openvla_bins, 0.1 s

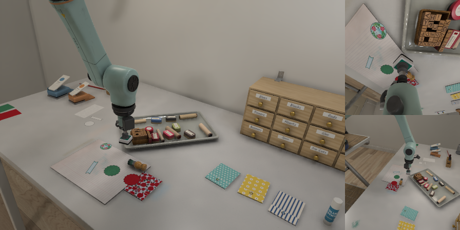R -153 76 807, -5 88 48, 83 -23 51, 0. Camera 521, 4 -88 -48

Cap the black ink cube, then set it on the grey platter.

130 120 137 129 116 121 0
